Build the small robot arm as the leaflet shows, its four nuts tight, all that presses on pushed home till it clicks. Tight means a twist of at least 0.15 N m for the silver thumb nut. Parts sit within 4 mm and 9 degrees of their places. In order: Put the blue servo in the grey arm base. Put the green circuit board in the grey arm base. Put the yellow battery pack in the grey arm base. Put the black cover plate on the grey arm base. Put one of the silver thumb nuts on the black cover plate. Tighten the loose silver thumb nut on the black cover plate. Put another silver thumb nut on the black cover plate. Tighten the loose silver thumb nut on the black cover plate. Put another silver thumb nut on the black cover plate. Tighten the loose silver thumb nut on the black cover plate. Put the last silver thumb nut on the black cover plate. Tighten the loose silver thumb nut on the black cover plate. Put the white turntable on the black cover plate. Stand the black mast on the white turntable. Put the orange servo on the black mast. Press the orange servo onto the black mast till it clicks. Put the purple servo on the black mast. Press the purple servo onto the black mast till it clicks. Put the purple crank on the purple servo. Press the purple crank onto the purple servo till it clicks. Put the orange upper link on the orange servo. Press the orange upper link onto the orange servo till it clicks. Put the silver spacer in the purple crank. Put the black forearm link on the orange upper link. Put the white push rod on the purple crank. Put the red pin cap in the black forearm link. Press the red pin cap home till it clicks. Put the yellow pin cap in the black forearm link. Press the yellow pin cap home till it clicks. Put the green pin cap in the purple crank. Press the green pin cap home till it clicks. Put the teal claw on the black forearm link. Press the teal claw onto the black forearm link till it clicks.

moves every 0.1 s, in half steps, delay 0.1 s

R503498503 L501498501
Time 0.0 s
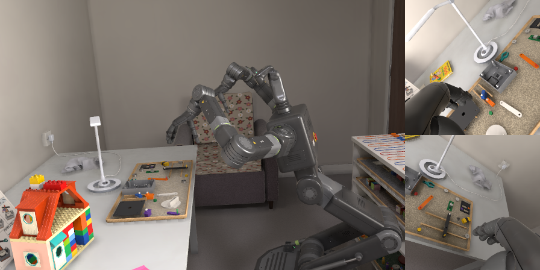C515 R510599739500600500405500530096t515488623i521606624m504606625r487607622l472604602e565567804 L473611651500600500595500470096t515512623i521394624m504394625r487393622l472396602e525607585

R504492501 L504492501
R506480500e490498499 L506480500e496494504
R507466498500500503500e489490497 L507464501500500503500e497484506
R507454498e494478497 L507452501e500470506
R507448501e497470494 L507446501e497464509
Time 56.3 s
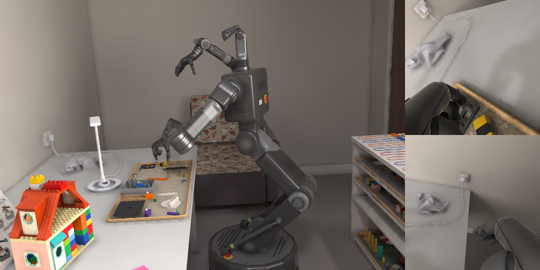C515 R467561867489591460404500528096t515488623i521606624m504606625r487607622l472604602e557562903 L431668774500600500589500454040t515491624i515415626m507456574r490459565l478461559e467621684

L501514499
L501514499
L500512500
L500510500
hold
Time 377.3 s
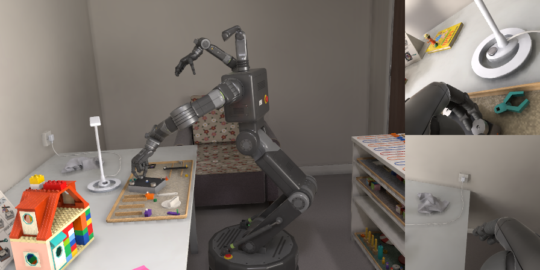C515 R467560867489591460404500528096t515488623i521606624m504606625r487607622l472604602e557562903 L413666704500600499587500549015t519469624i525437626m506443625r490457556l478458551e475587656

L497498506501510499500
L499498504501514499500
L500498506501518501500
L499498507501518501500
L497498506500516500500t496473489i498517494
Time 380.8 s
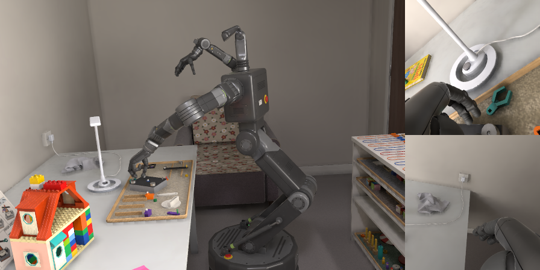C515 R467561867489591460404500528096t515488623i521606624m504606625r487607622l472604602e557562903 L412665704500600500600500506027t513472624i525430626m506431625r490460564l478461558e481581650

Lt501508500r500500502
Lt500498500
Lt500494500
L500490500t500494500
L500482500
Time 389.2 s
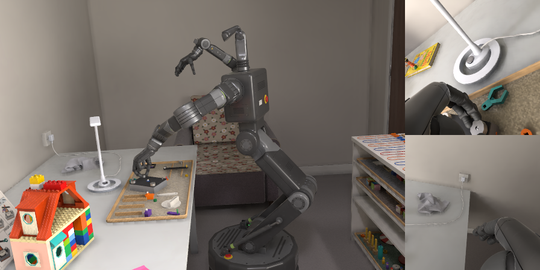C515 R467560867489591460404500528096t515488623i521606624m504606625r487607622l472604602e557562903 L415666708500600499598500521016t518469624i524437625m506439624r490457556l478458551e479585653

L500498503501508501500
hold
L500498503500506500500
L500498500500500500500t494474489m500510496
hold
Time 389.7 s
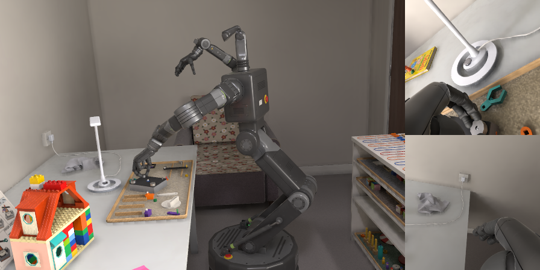C515 R467560867489591460404500528096t515488623i521606624m504606625r487607622l472604602e557562903 L415666708500600499599501517016t518469624i524437625m506439624r490457556l478458551e479585652

hold
hold
hold
L501498501500490500500
L501498501500478500500t495475490i498514495m500509496
L500498500500472500500t495476491m500508497
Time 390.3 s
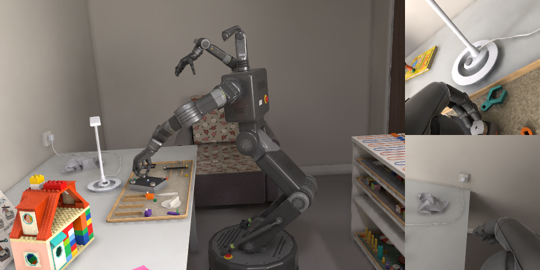C515 R467560867489591460404500528096t515488623i521606624m504606625r487607622l472604602e557562903 L415666708499600499598501520016t516469624i524437625m507439625r490457556l478458551e479585652

L500498500500472500500t496477492i498513496
L500498500500472500500t498478492m499509496
L499498499500472500500i498512496
L497500494499480499500t501479492
L496500490499488499500t503479493
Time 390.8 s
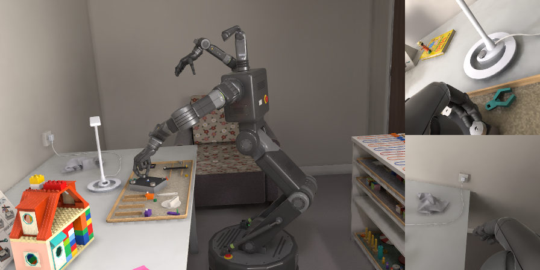C515 R467561867489591460404500528096t515488623i521606624m504606625r487607622l472604602e557562903 L415665708499600499590501545016t510469624i524438625m506438625r490457556l478458551e475589656

L491498486500492500500
L490498485500492500500
L491498483500492500500t505478493i497509497m500508497
L493498485499494501500
L493498485499494501500
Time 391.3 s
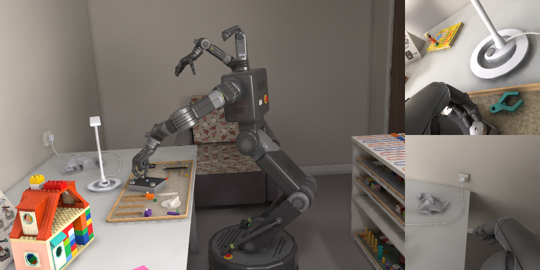C515 R467561867489591460404500528096t515488623i521606624m504606625r487607622l472604602e557562903 L413666706500600499585500552016t510469624i524439625m506438625r490457556l478458551e474590657

L491498486499492499500
L491498486499492499500t506478492i498511496
L491498486500492500500
L493498485499494501500
L491498483499492501500
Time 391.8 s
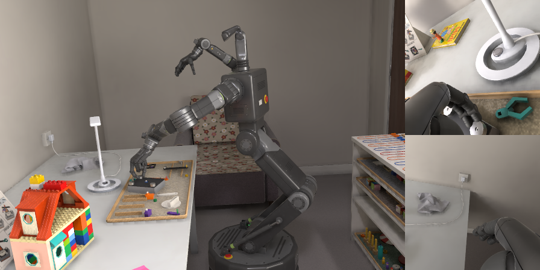C515 R467561867489591460404500528096t515488623i521606624m504606625r487607622l472604602e557562903 L411666704500600499582500558016t512470624i524439625m507438625r490457556l478458551e474590657

L491498483500492500500
L493498485500492500500t506478492
L493498485500494500500
L493498485499492501500
L493498485499492501500t507477493
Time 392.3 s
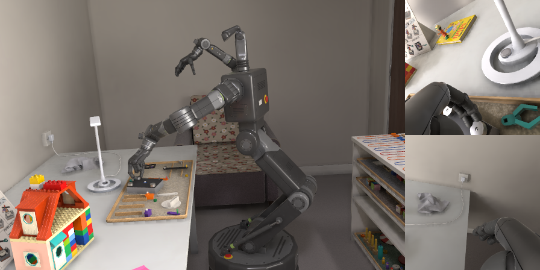C515 R467561867489591460404500528096t515488623i521606624m504606625r487607622l472604602e557562903 L409666701500600499578500562016t512470624i524438625m507438625r490457556l478458551e473590657

L493498487499492499500
L494498489
hold
hold
hold
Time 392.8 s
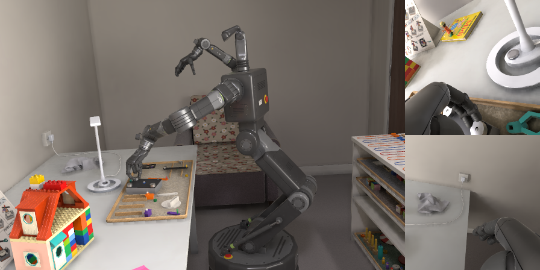C515 R467561867489591460404500528096t515488623i521606624m504606625r487607622l472604602e557562903 L407666699501600499575500566016t513470624i524438625m507439625r490457556l478458551e473591658

L503498497499506501500t507473490i497513495m499510496
L503498497499514501500t508472489i497514495
L501500499500518500500
L501498499500518500500m499510495
L501498499500516500500i498515494
L501498499500518500500
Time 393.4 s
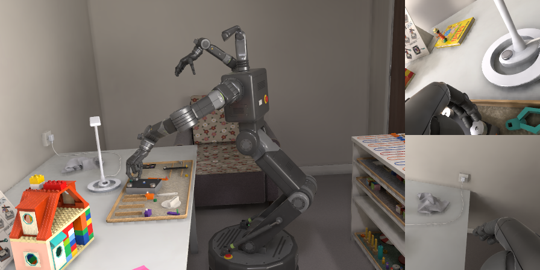C515 R467561867489591460404500528096t515488623i521606624m504606625r487607622l472604602e557562903 L407665699500600499582501558016t515469624i523438625m506439625r490457556l478458551e474589656

L501498499500518500500
L501498499500518500500
L500498500500516500500t503473489i497516494m500509496
L500498500500516500500
L500498500501516501500
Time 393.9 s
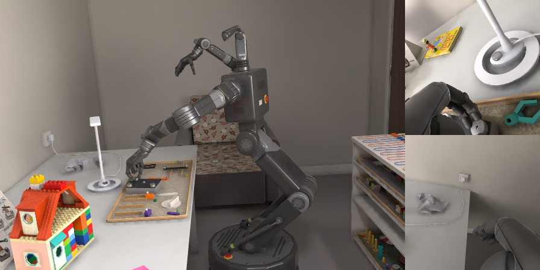C515 R467561867489591460404500528096t515488623i521606624m504606625r487607622l472604602e557562903 L407666699500600499590500545015t518469624i524437625m505440624r490457556l478458551e477587654

L500498500501518501500t500473490i497517494m500508497
L500498500500518500500
L500498500500518500500
L500498500500518500500t498473489
L500498503500518500500
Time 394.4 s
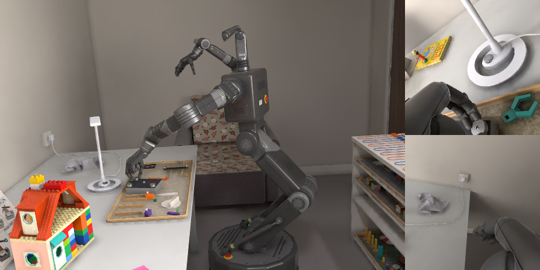C515 R467561867489591460404500528096t515488623i521606624m504606625r487607622l472604602e557562903 L407666699500600499595501531015t520469624i523436625m505441624r490457556l478458551e479585652

L500498503500518500500t496473489m501506497
L500498503500516500500
L500498503501510501500
hold
L499498504500502500500
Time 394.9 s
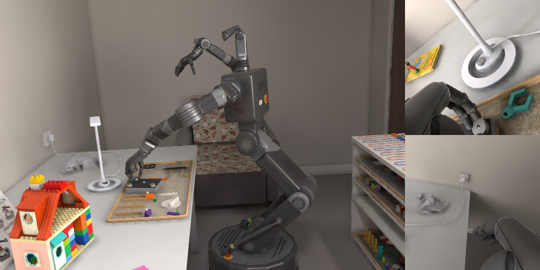C515 R467560867489591460404500528096t515488623i521606624m504606625r487607622l472604602e557562903 L407666698500600499598501518015t516468624i523436626m506441624r490457556l478458551e481583651

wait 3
Lt499487496i499510497m500502499
Lt500499500i500501500m500500501
Lt500501500i500499500m500499500
Lt500501500i500498500m500498500
Lt500501500i500498500m500497500
Lt500502500i500497500m500497500
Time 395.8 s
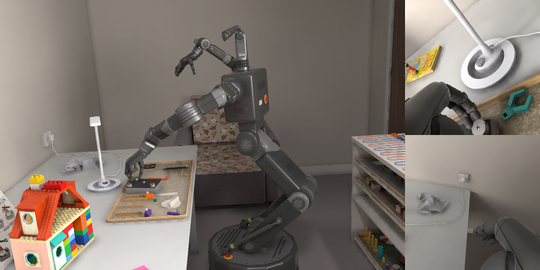C515 R467560867489591460404500528096t515488623i521606624m504606625r487607622l472604602e557562903 L407666699499600499598501517020t516471625i523434626m506440624r490457556l478458551e481583651

Lt500508499i500493499m500489500r500500503l500502502
L501498501i500495499m500488500r500501504l501503503
Lt499505500i501497500m500492501r500502507l500502505
Lm500498501
Lt499500500r500499503l500500503
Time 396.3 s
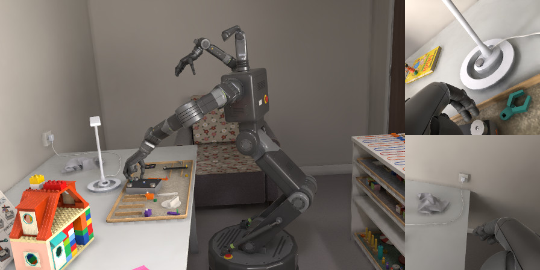C515 R467561867489591460404500528096t515488623i521606624m504606625r487607622l472604602e557562903 L407666699500600499599501517037t515479624i523428625m506427625r490459562l478461555e481583651

Lt500499500m500501500r500500502
Lr500500502l501500502
hold
Lr500501501l500500502
L501496501r500501501
L501480501l500500501
L501460501500502500500i500501500
L506446508500512500500t500495499i500503499m500503499r500500499l501500499
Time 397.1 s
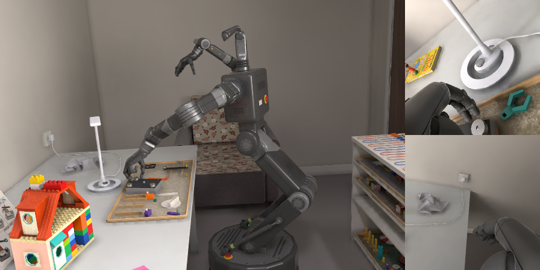C515 R467561867489591460404500528096t515488623i521606624m504606625r487607622l472604602e557562903 L407664699500600499599501517035t515478624i524428626m506428625r490460566l478461560e481583651

L512442520500524500500t500499500i500502500m500502500r499500500l501500500
L523448536500534500500t500494499i499503499m500503499r500500499l500500499
L532458553500538500500t500502500i500499500m500499500r500500501l500500501
L540470566501538499500t500501500i500499500
L546478574501538499500m500499501
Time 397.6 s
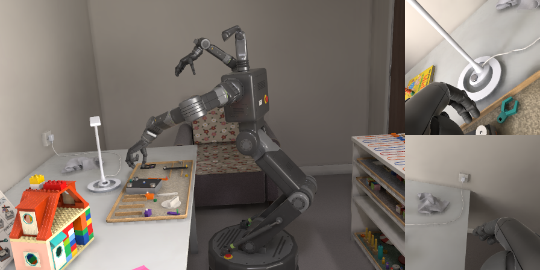C515 R467560867489591460404500528096t515488623i521606624m504606625r487607622l472604602e557562903 L411652706499600499600501496029t515474624i523431625m506431624r490460566l479461559e485578648

L550484578500540500500t500501501
L551490582500540500500
L551494582501540499500
L553496584501540499500
L554498585501540499500
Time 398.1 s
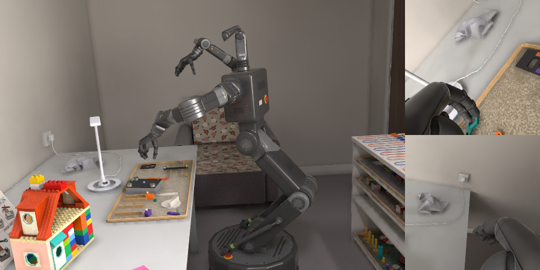C515 R467561867489591460404500528096t515488623i521606624m504606625r487607622l472604602e557562903 L424648725499600499592500462032t515477625i524429625m506430625r490460567l479461560e483579649

L553500584501538499500e468520522
L553502584501538499500
L553502584500540500500
L553506581500540500500
L550508578501540499500
